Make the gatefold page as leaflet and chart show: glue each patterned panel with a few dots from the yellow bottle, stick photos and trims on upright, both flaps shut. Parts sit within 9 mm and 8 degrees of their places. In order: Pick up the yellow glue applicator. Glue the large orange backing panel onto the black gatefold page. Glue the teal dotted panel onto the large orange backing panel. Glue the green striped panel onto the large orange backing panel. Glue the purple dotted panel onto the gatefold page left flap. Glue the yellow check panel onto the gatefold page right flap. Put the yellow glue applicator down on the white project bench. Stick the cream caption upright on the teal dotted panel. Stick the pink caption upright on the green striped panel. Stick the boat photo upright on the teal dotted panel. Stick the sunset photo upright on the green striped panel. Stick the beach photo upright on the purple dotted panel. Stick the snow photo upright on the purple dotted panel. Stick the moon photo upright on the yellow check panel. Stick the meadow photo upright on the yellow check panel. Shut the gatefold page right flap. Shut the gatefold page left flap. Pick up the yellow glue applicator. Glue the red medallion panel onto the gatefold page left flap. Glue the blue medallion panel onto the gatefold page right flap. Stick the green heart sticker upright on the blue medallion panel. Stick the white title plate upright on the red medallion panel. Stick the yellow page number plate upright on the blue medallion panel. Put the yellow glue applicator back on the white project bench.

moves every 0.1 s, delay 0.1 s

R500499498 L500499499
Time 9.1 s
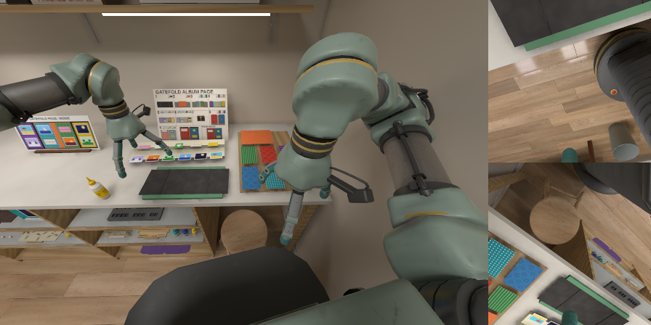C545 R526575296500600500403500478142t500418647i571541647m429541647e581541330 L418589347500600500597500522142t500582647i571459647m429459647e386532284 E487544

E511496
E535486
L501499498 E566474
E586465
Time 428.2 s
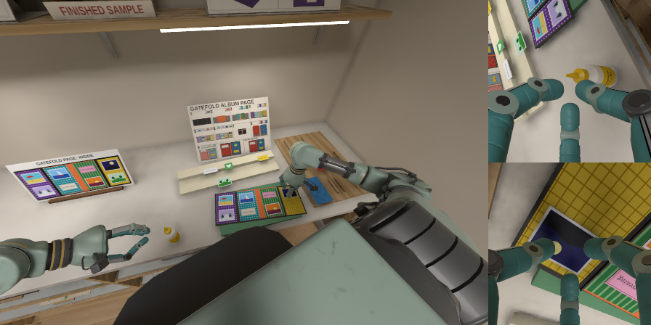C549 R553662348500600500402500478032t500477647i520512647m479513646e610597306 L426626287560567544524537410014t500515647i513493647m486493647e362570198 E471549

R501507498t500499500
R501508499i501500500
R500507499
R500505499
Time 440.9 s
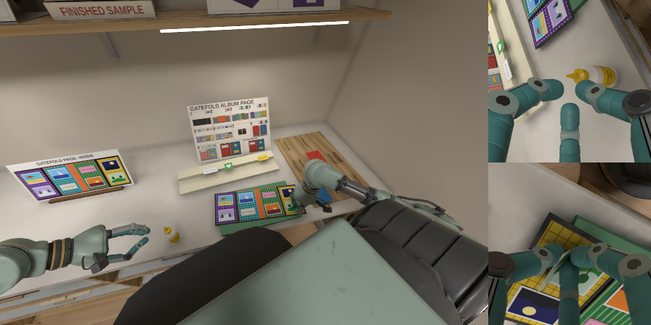C549 R559664327496600497402495483006t500486646i509505644m492504645e616603286 L425626287560567544524537410014t500515647i513493647m486493647e362571199 E471549

R498501500496500491500t500502500
R499502500495500491500
R499503500496500494500
R500505500t500502499
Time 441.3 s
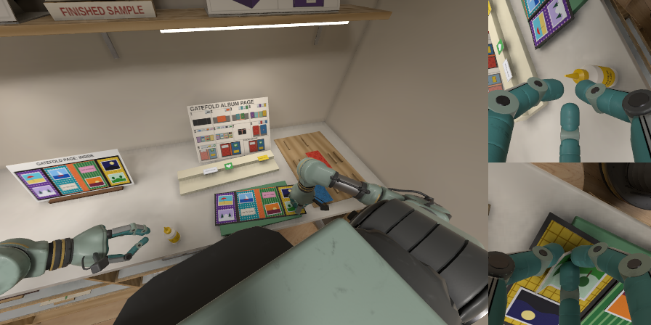C549 R559664328507599491402505483007t500486646i509505644m492505644e614602295 L425627287560567544524537410014t500515647i513493647m486493647e362571199 E471549

R501505499500500499500
Rt500502499e496508497
hold
Rm499498501
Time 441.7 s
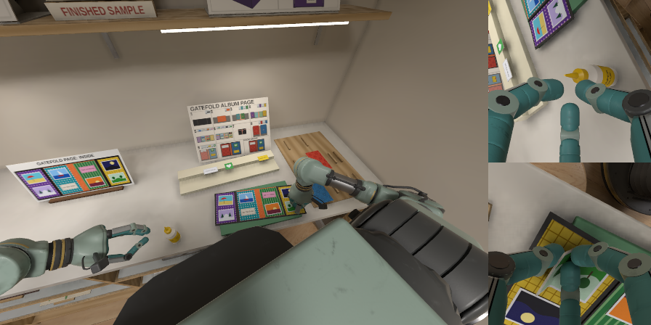C549 R559664328508599491402506483006t500486645i509505644m493505643e613603295 L426626287560567544524537410014t500515647i513493647m486493647e362571199 E471549

hold
Ri499500501
Rm498498502
Rt500499500i501501501m496500502
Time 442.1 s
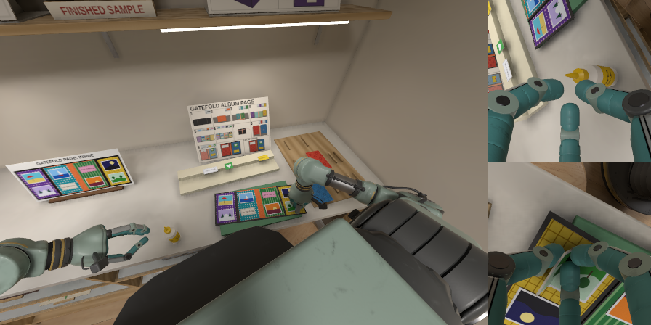C549 R559664328508599491402506483006t500486645i510504644m493504643e613603295 L426626287560567544524537410014t500515647i513493647m486493647e362570199 E471549

R502503497i501502501m495500502
R503503497t500497500i504504501m491503503
R504503496t500495500i507506502m487505504
R505502495t500493500i509508503m485507504
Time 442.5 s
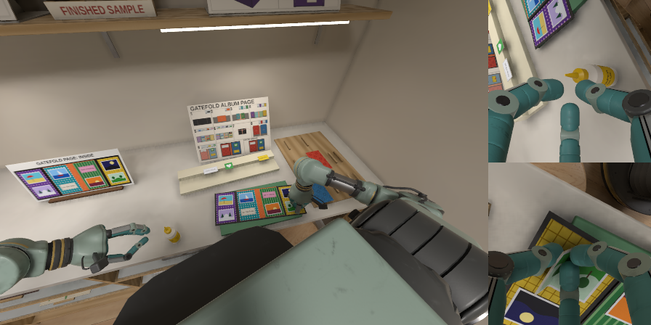C549 R559664327508599491402506483008t500485645i510505643m492504643e614603294 L426626287560567544524537410014t500515647i513493647m486493647e362570199 E471549

R505501494t500489501i513510504m480509505
R505501495t500489502i514510505m479511506
R504500496t500487502i513508503m477514507
R505500496t500487501i512507502m476516506
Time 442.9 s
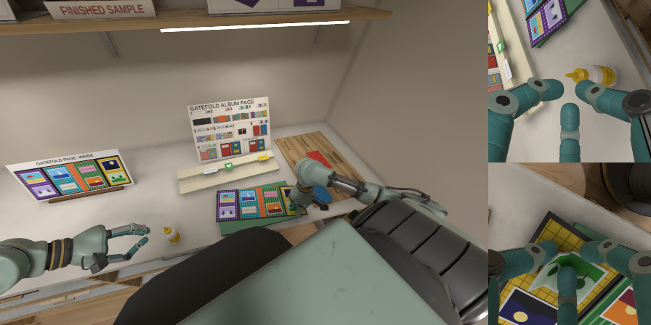C549 R560664326508599491402506483029t500474647i521513647m484507643e615602293 L426626287560567544524537410014t500515647i513493647m486493647e362570199 E471549

R504501496t500489500i510505501m475516506
R503502496t500497499i503501499m474516504
R503503497t500502500i499499499m475515504
R503503497t500502500i500499499m475516503
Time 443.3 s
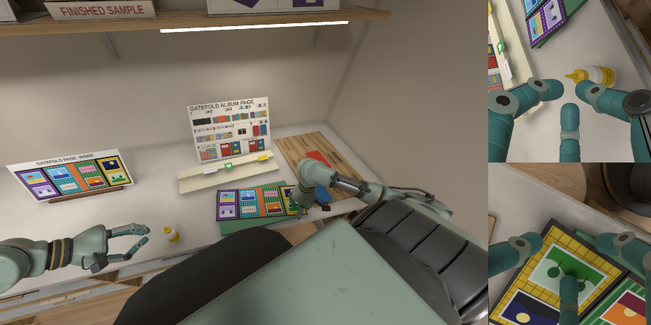C549 R561663326508599492402506483049t500465646i529517647m474514645e616601293 L425626288560567544524537410014t500515647i513493647m486493647e362571200 E471549

R503503497m477514503
R503503496t500497500i503501500m476514502
R503504496
R503504496
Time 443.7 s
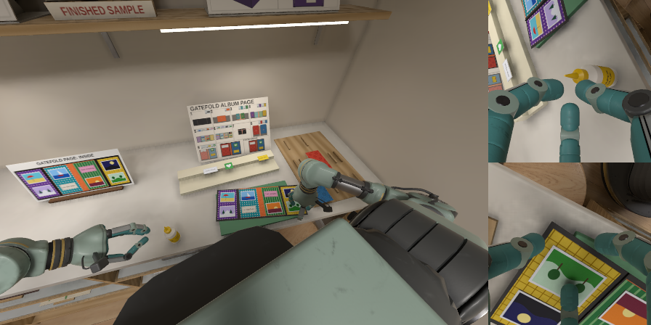C549 R561663325507599492402506483057t500466646i529517647m464520645e617600292 L425626288560567544524537410014t500515647i513493647m486493647e362571200 E471549

Rm485510502
Rm487509503
Rm489507503
Rm491507504
Rm492506504
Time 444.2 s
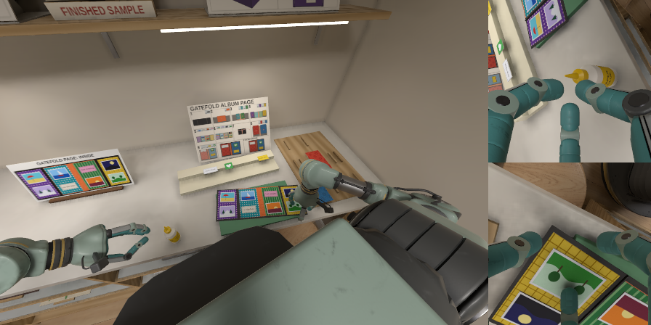C549 R562662324507599493402506483060t500464646i530518647m462521646e617599292 L425626288560567544524537410014t500515647i513493647m486493647e362571200 E471549

Rm493506503
Rm493505503
R502505497m494505503
R502498497m495504502
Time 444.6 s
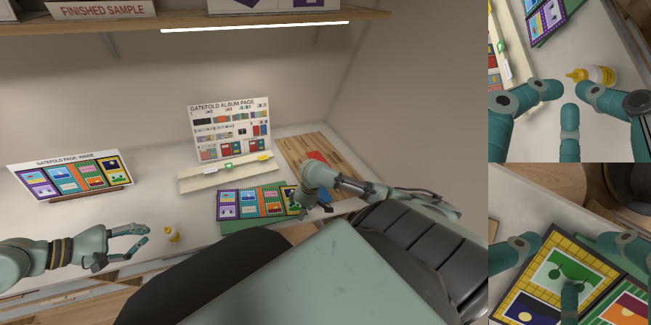C549 R562662325507600493402505483059t500464646i530518647m464521648e617599292 L425626288560567544524537410014t500515647i513493647m486493647e362571200 E471549

R501492498498500500500t500504500i496498500m501501501
R496490504503500503500t500511500i491495500m513493499e500501498
R490491511508499507500m514492498e498509490
R486496515508500507500t500505500i495497500m514491498
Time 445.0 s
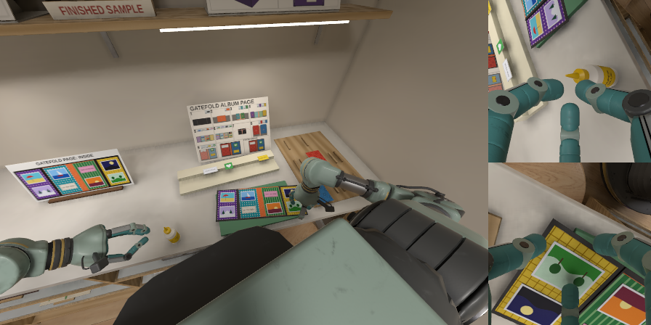C549 R559659326502600498402501483040t500474647i523513647m473516648e618599290 L425626287560567544524537410014t500515647i513493647m486493647e362570199 E471549

R486500516t500503500i497498500
R490503512t500504499i495497498m507496497
R495504505t500501500i499500500m502499499
R499505501
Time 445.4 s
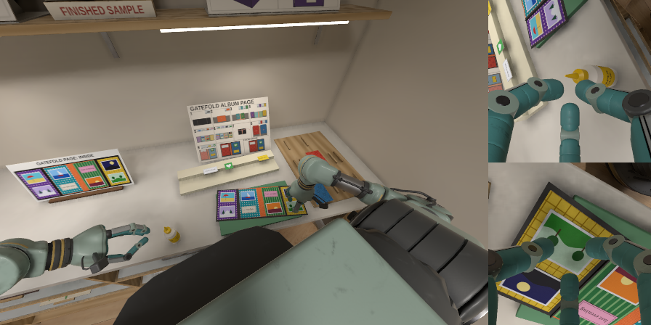C549 R556661331500600500401500483030t500477646i520511646m480512646e615603291 L425626287560567544525537410014t500515647i513493647m486493647e362570199 E471549

R501505499i501501501
R501506498
R501507498
R500507498
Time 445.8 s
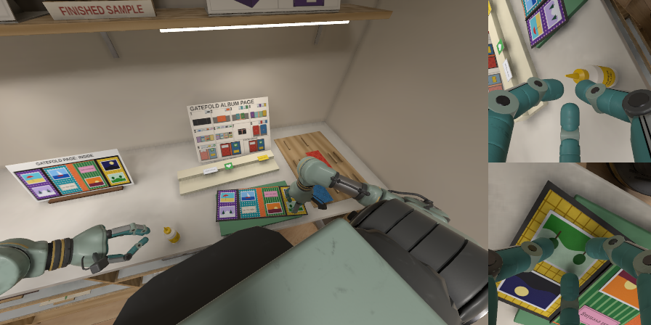C549 R556663330500600500401500483033t500476646i521513647m479512646e614604290 L425626287560567544524537410014t500515647i513493647m486493647e362570199 E471549

R500507499
hold
hold
Ri501500501
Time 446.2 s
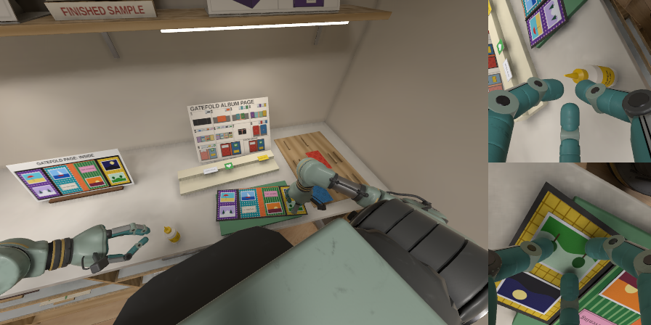C549 R556664331500600500401500483033t500475646i521512646m479512646e614605291 L425626288560567544525537410014t500515647i513493647m486493647e362571200 E471549

Rm500500501
R501500499t500502499i497499499m502499499e498503498
R501494499t500505498i493496497m507496497e501499501
R501484499e504490507
R501474499t500499501i502501501m498501501e508481513
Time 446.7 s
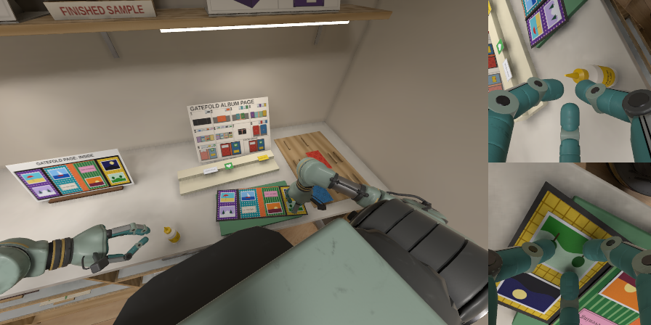C549 R556662330500600500401500483023t500479645i516509644m484509644e614604290 L425626287560567544524537410014t500515647i513493647m486493647e362570199 E471549

R501468499e509476516
R500470499e507477516
R500480499
hold
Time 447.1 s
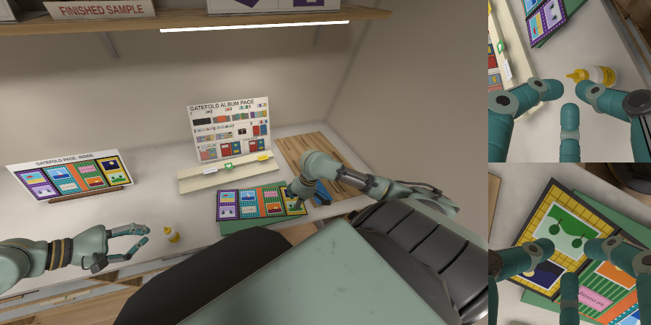C549 R556652330500600500401500483031t500476646i520512646m479512646e617596296 L425626287560567544524537410014t500515647i513493647m486493647e362570199 E471549

R501498499t500499500
hold
hold
R503490504501503504500t500496500i504502500m497502500
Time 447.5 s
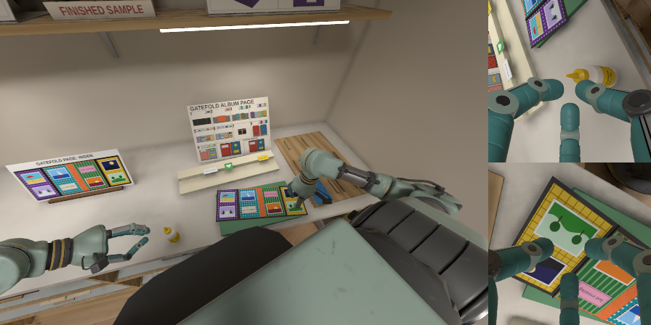C549 R556652330500600500401500483032t500475646i520512646m479512646e617595296 L425626287560567544524537410014t500515647i513493647m486493647e362570199 E471549

R507482511502507508500
R511482519504512516500e511501474
R515489525504517522500e506520459
R518496528504519526500e497533453
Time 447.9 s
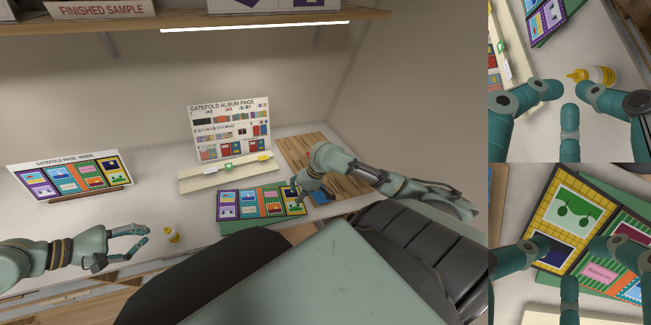C549 R559646337483598504402483496040t500472646i524514646m476514646e621596287 L426626287560567544524537410014t500515647i513493647m486493647e362570199 E471549

R520499530503520526500e490535460
R519503531502520527500e484534470
R518508529500518526500e481532480
R513513523499513520500
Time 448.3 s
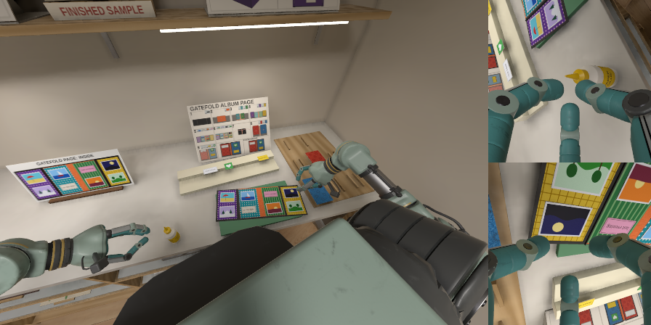C549 R565648350450585515417448521040t500472646i524514646m476514646e616608275 L425626287560567544524537410014t500515647i513493647m486493647e362570199 E471549

R508516515500508512500
R504512507
hold
R500500499
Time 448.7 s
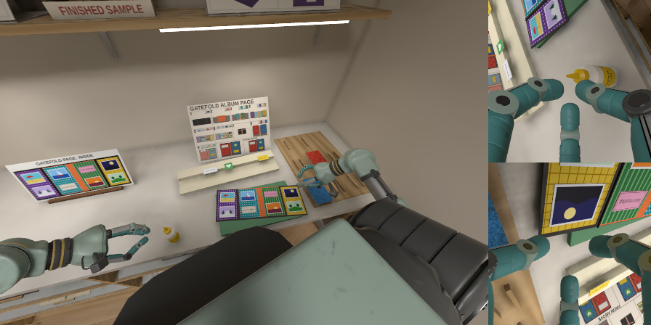C549 R567652353445582518422442524040t500472646i524514646m476514646e612613274 L425626287560567544524537410014t500515647i513493647m486493647e362570199 E471549

hold
hold
R500512499
R500524499499500500500
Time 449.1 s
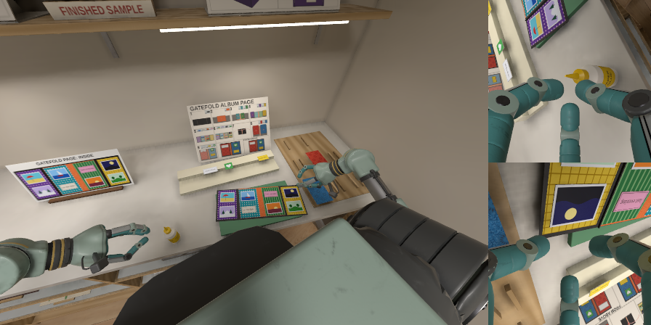C549 R566653353445582518422443524040t500472646i524514646m476514646e612613274 L425626287560567544524537410014t500515647i513493647m486493647e362570199 E471549

R500528499
R498520500e486513500
R494511501
R490504502
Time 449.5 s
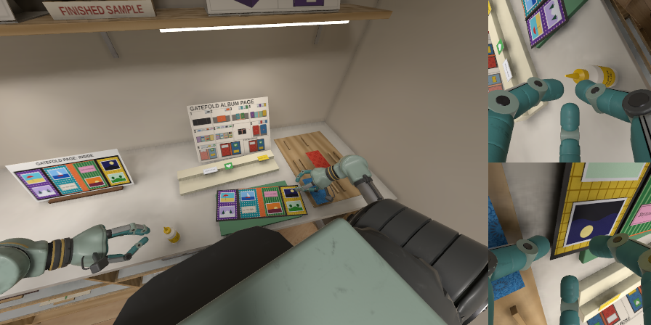C549 R566662353445582517422443525040t500472646i524514646m476514646e607618273 L425626287560567544524537410014t500515647i513493647m486493647e362570199 E471549

R487500504
R486498506
R487498508
R488498508t500501500
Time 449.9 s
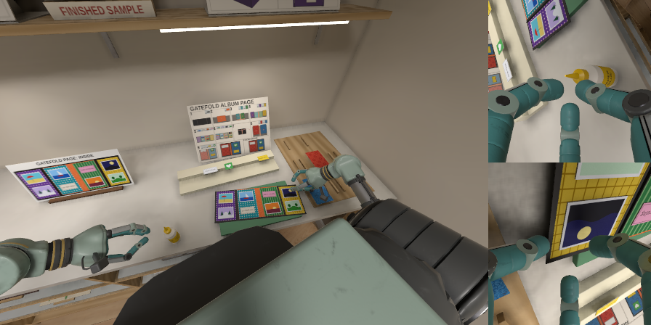C549 R561662355445582517422443525040t500471646i524514646m476514646e605619276 L425626287560567544524537410014t500515647i513493647m486493647e362570199 E471549

R492499505
R496498502
R499494499
R500488499
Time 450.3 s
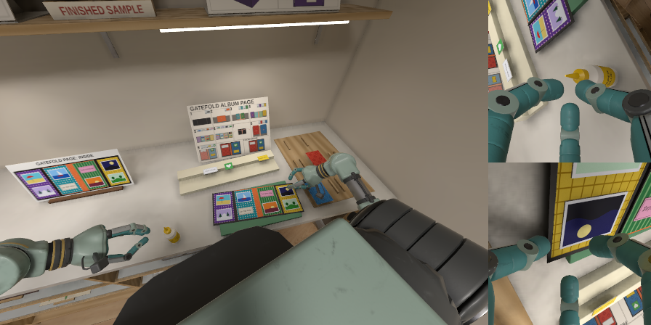C549 R559662357445582517422443525040t500472646i524514646m476514646e604619278 L425626287560567544524537410014t500515647i513493647m486493647e362570199 E471549

R500482499
R501478499
R501476499e509490505
R500477499
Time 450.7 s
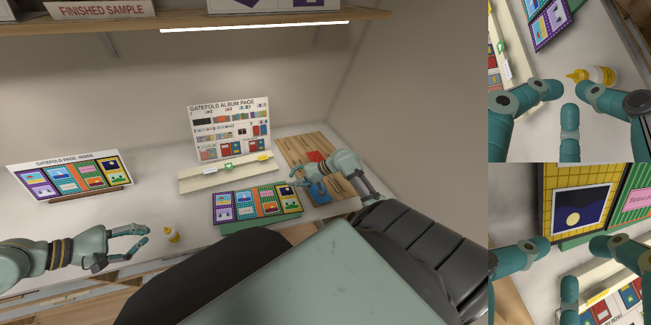C549 R559654357445582517422443525039t500472646i524514646m476514646e608616279 L425626287560567544524537410014t500515647i513493647m486493647e362570199 E471549

R500483499
hold
hold
hold
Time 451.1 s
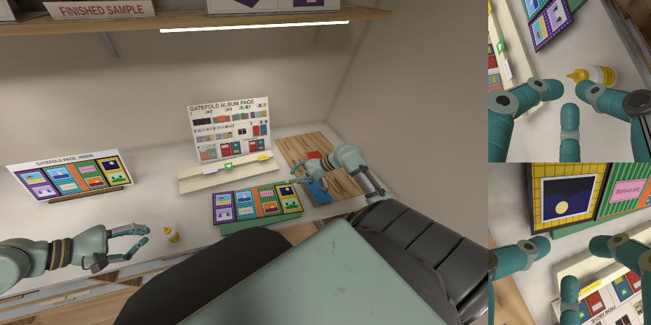C549 R559651357445582517422443525040t500472646i524514646m476514646e610614280 L425626287560567544524537410014t500515647i513493647m486493647e362570199 E471549

R500497499500498499500t500495500i504502500m496502500
R498495499500497498500t500487500i511507500m488507500
R497495499501494496500t500479500i518510500m482511500
R496496499501492496500t500475500i522513500m477513500
R495497499500491495500i517510500
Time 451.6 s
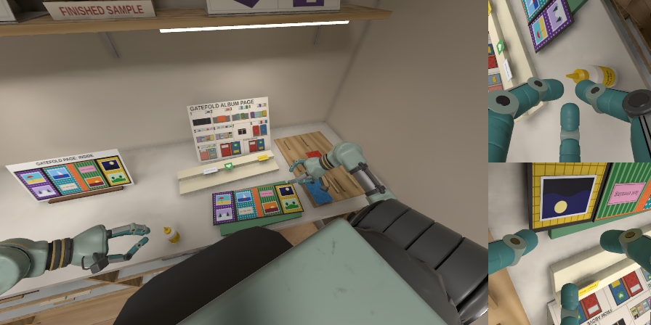C549 R558650356448584513418446518085t500448647i543525647m457525647e611612282 L425626287560567544524537410014t500515647i513493647m486493647e362571199 E471549

R495497499500491495500
R495499498500491495500
R496499498500491495500
R496499498500491495500t500499500
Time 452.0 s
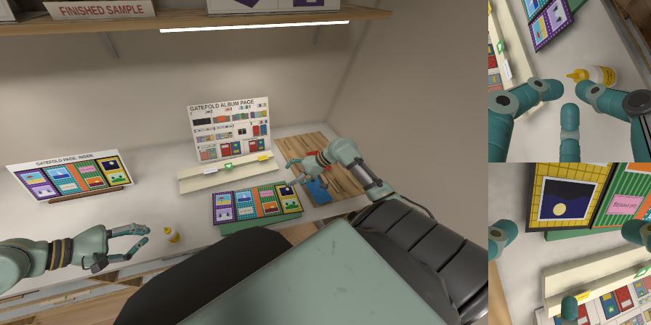C549 R556650356452587508413451510099t500443647i550529647m450529646e611609287 L425626287560567544524537410014t500515647i513493647m486493647e362570199 E471549

R496499499500491495500
R495499499499490495500e497495515
R495499499499490496500
R496499498499490496500
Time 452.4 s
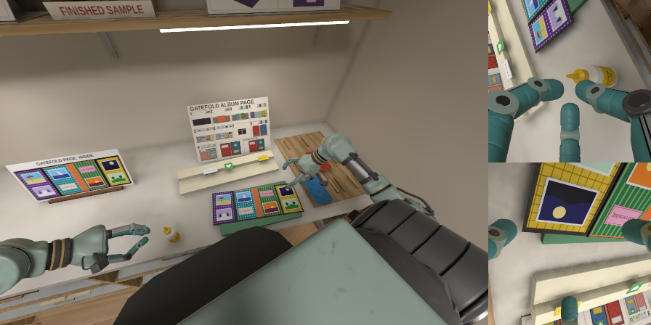C549 R554650356457590501410457498099t500442647i550529647m450529646e611607292 L425626287560567544524537410014t500515647i513493647m486493647e362570199 E471549

R496499498499490496500
R495500498499491496500
R495501499499491496500
R496502498500493497500
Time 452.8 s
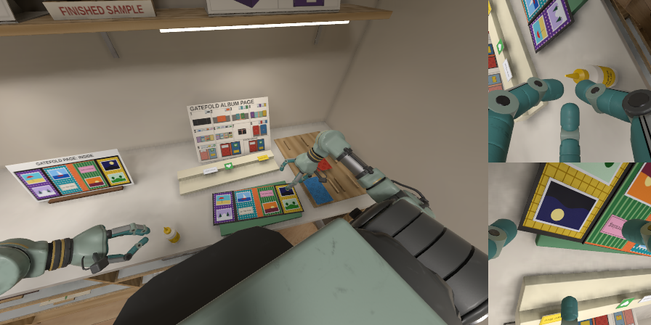C549 R553650355462592495408461489099t500442647i550529647m450529646e610604297 L425626287560567544524537410014t500515647i513493647m486493647e362570199 E471549

R498502499
hold
hold
R500499499
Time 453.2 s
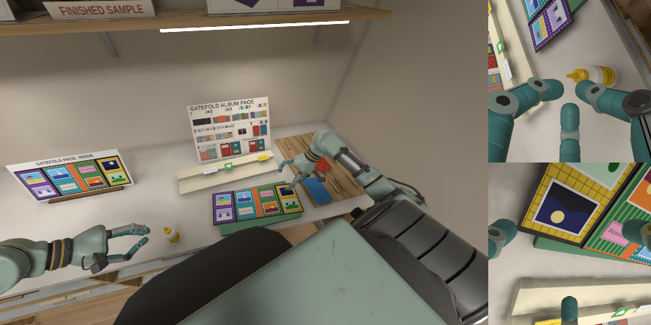C549 R552651355463593494408463486099t500442647i550529647m450529646e609604298 L425626287560567544524537410014t500515647i513493647m486493647e362570199 E471549

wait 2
R500509498
R500519498
R499524498e487519494
R500521499500500500500e487517496
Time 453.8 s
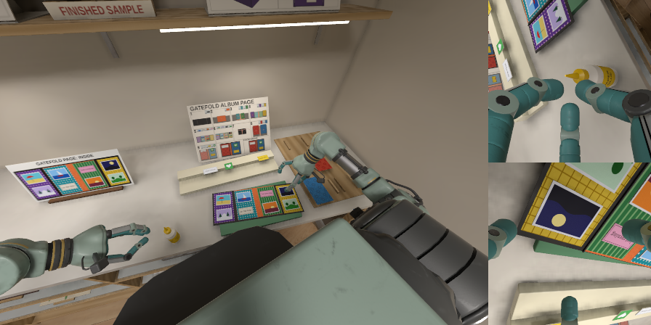C549 R552656355463593494408463486099t500442647i550529647m450529646e607608296 L425626287560567544524537410014t500515647i513493647m486493647e362570199 E471549

R498516499
R497510498
R495505498
R495501498
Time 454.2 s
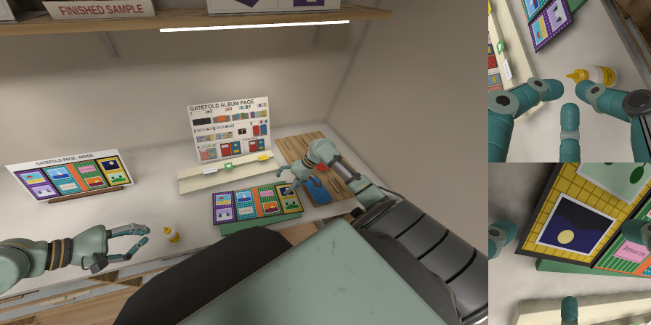C549 R551662355463593494408463486099t500442647i550529647m450529646e604612295 L425626287560567544524537410014t500515647i513493647m486493647e362570199 E471549

hold
R498499498
R498498499
R498496499
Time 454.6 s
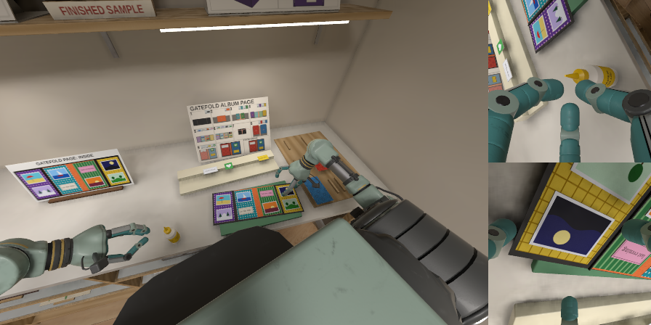C549 R550662355463593494408463486100t500442646i550529647m450529646e604612296 L425626287560567544524537410014t500515647i513493647m486493647e362570199 E471549

R498493499t500501500
R499490498
R498488498
R498487498
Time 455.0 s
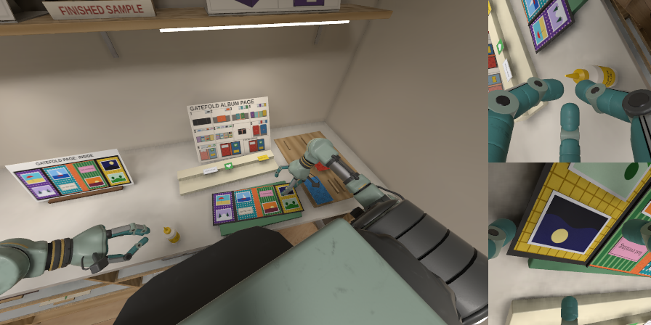C549 R550660355463593494408463486100t500442646i550529647m450529646e605610296 L425626287560567544524537410014t500515647i513493647m486493647e362570199 E471549

R497484498
R496482498
R493480498
R491479498e501492510
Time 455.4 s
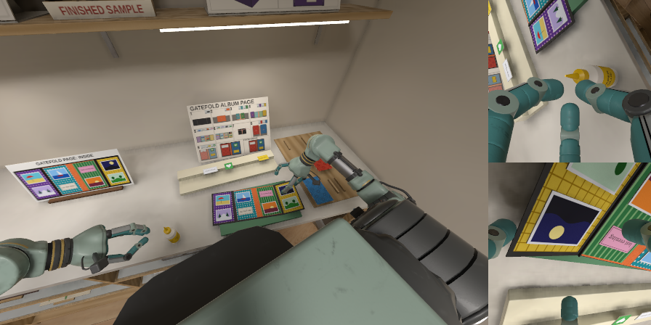C549 R548654354463593494408463486100t500442646i550529647m450529646e607607299 L425626287560567544524537410014t500515647i513493647m486493647e362570199 E471549

R487477497e499492511
R484477497
R479476496
R475478495
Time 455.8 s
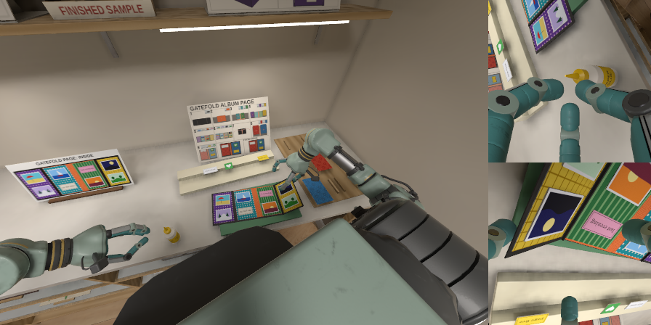C549 R543647354463593494408463486099t500442646i550529647m450529646e607603303 L425626287560567544524537410014t500515647i513493647m486493647e362570199 E471549

R470481494
R467485494e484501518
R463490493e478507518
R460495492e473511517
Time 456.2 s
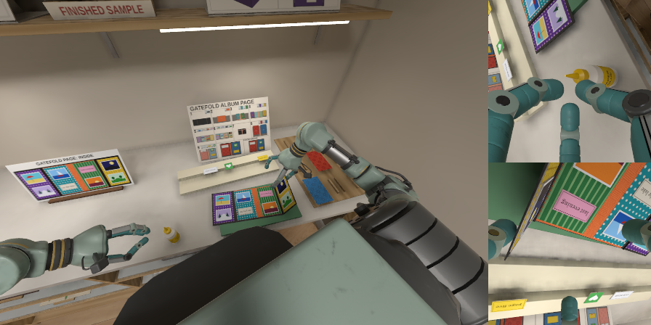C549 R532641352463593494408463486099t500442646i550529647m450529646e602603309 L425626287560567544524537410014t500515647i513493647m486493647e362570199 E471549

R460503492e471515514
R463511493e470519509
R468520494e470524502
R473527495
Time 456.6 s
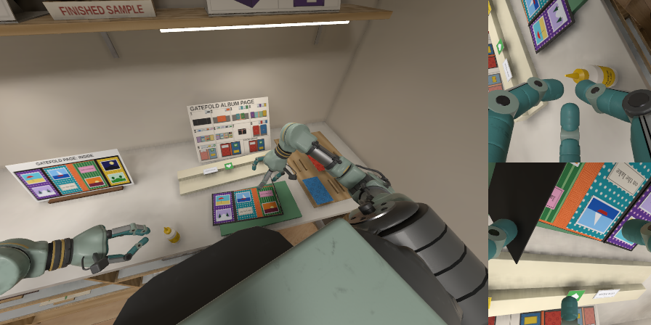C549 R518643350463593494408463486099t500442646i550529647m450529646e593609312 L426626287560567544524537410014t500515647i513493647m486493647e362570199 E471549

R478530496
R482529496
R489524497
R495518498
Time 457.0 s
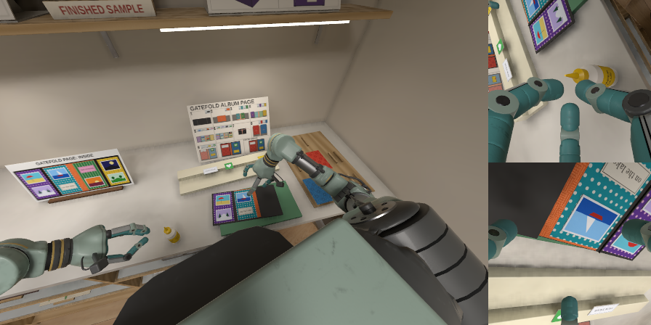C549 R509654348463593494408463486099t500442646i550529647m450529646e585617310 L426626287560567544524537410014t500515647i513493647m486493647e362570198 E471549

R500510498
R501503499
R501495499t500499500e497501501
R500489499
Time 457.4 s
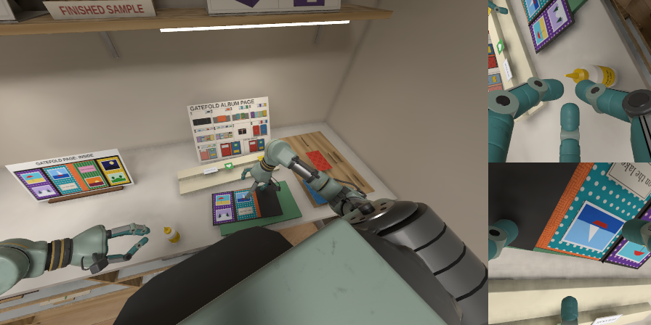C549 R509657348464593494408463486099t500443646i550529647m450529646e584618308 L426626287560567544524537410014t500515647i513493647m486493647e362570199 E471549

R500481500
R501475500
R501472499
R501473499
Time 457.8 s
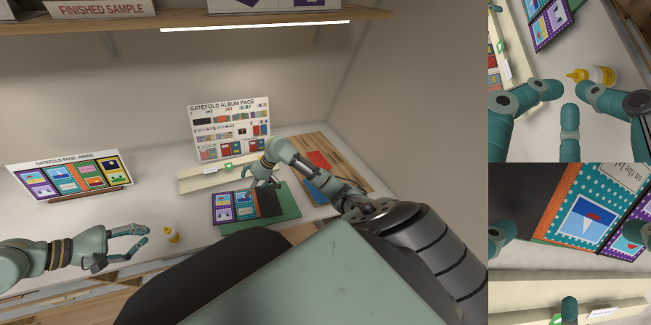C549 R509650348463593494408463486100t500442646i550529647m450529646e586614312 L426626287560567544524537410014t500515647i513493647m486493647e362570198 E471549

R501482499
hold
hold
hold
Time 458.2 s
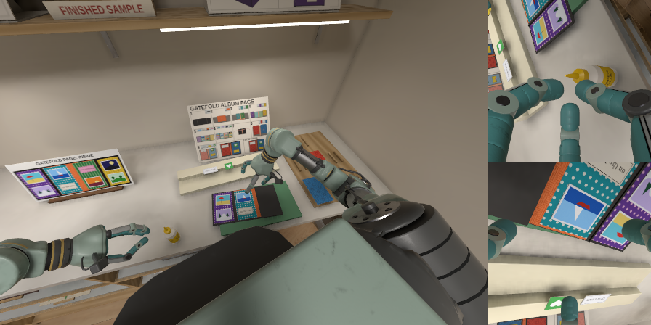C549 R509645348463593494408463486100t500442646i550529647m450529646e587611314 L426626287560567544524537410014t500515647i513493647m486493647e362570198 E471549

R495488495499503497500
R488478490498508493500e487484523
R478477484497517486500e474477535
R472486479497524480500e460475541
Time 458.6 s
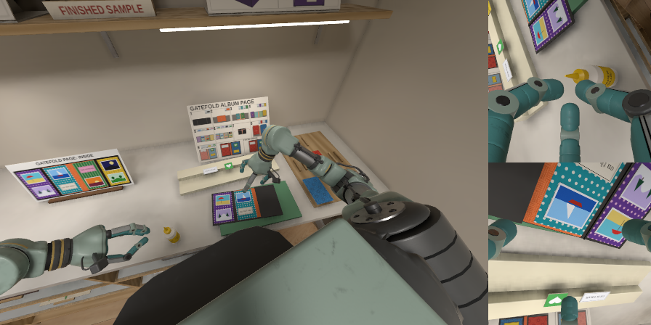C549 R505640346470595495405470495100t500442646i550529647m450529646e583607321 L425626287560567544524537410014t500515647i513493647m486493647e362570199 E471549

R468495477498528476500
R467500476499529476500
R466502476502530476500
R467504475504530477500
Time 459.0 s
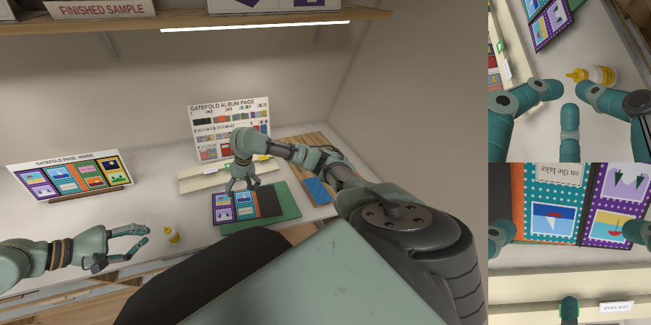C549 R494639337499600500405499530100t500442646i550529647m450529646e563596336 L426626287560567544524537410014t500515647i513493647m486493647e363570198 E471549

R467506475507530477500
R468509475509530477500e418470513
R467512475511530478500e414475502
R469516476512527480500e418482492
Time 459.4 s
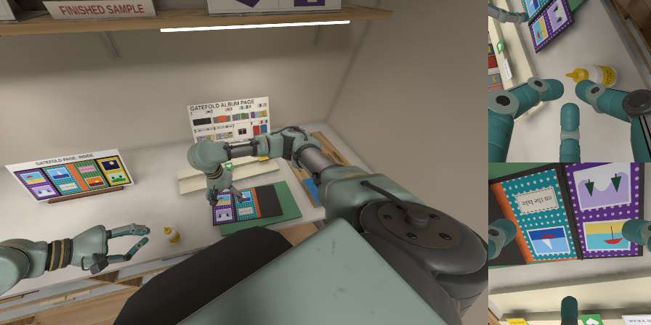C549 R483643329529596505425520564100t500442646i550529647m450529646e534584342 L426626287560567544524537410014t500515647i513493647m486493647e363570198 E471549

R476520481510519486500e440497486
R486523487506511492500
R496517493
hold
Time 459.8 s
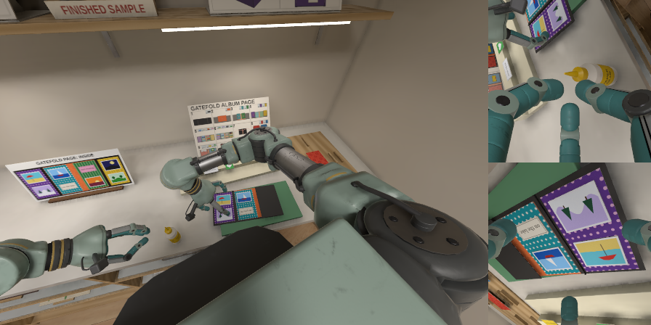C549 R477650324544590507442523578100t500442646i550529647m450529646e518584338 L426626287560567544525537410014t500515647i513493647m486493647e363570199 E471549

hold
hold
R500499499
R500501499
